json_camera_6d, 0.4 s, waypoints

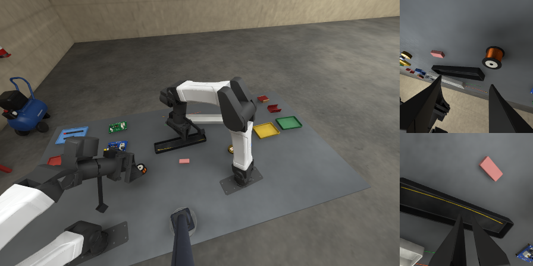R -72 25 693, -15 70 70, -54 54 -65, 14. L -263 154 552, 43 3 90, -89 -15 43, 75. Camera 640, 0 -63 -78
{"right": {"position": [-0.072, 0.025, 0.693], "rotation": [0.828, 0.474, -0.299, -0.541, 0.537, -0.647], "gripper": 0.014}, "left": {"position": [-0.263, 0.154, 0.552], "rotation": [-0.149, 0.988, 0.034, -0.889, -0.149, 0.433], "gripper": 0.075}}

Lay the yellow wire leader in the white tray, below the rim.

{"right": {"position": [-0.101, 0.037, 0.701], "rotation": [0.999, 0.040, 0.030, -0.011, 0.763, -0.646], "gripper": 0.014}, "left": {"position": [-0.263, 0.154, 0.552], "rotation": [-0.149, 0.988, 0.034, -0.889, -0.149, 0.433], "gripper": 0.075}}
